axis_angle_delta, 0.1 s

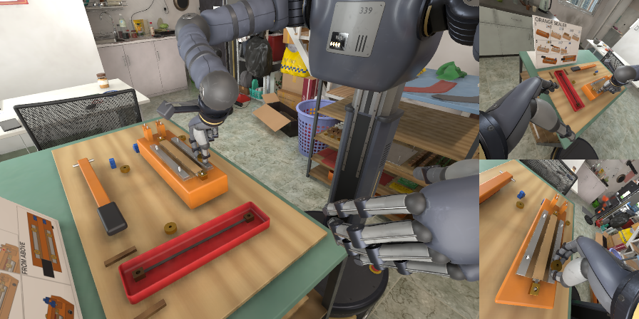R 497 -132 97, 1 0 -100, -21 -98 0, 19, tips 14 30 124, 23 64 125, 6 63 125, -10 43 56, -22 42 51. L 516 298 256, -36 -74 -57, -93 31 18, 96, tips 15 12 123, 21 -106 124, 4 -106 125, -13 -107 122, -28 -104 102. Base. Camera 766 371 441, -51 -67 -54, -78 63 -3

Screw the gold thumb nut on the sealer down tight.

right position: 0.1 0.0 0.1; rotation: -0.02 0.04 1.00 12.0; gripper: 1.9; thumb: 0.0 -0.1 0.0; index: 0.0 0.1 0.0; middle: 0.0 0.1 0.0; ring: 0.0 0.0 0.0; little: 0.0 0.0 0.0
left position: 0.1 0.0 0.0
base: 0.0 0.0 0.0
